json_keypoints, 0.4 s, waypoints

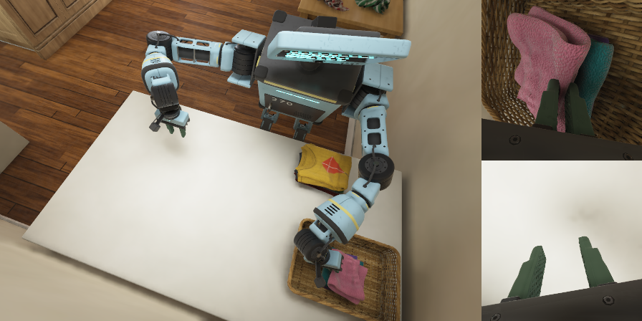R 409 -405 186, 0 0 -100, 3 -100 0, 40. L 675 310 91, 6 67 -74, 2 -74 -68, 9. Base. Camera 839 -26 969, -45 -11 -88, -33 94 5
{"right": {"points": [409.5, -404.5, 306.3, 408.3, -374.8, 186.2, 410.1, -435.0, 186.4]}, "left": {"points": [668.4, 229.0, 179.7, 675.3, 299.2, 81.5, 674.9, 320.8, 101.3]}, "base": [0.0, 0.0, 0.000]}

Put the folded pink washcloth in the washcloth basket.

{"right": {"points": [409.5, -404.4, 306.3, 408.3, -374.8, 186.2, 410.1, -435.0, 186.4]}, "left": {"points": [669.0, 227.8, 173.6, 675.3, 299.0, 76.4, 675.1, 318.1, 93.7]}, "base": [0.0, -0.2, 0.000]}
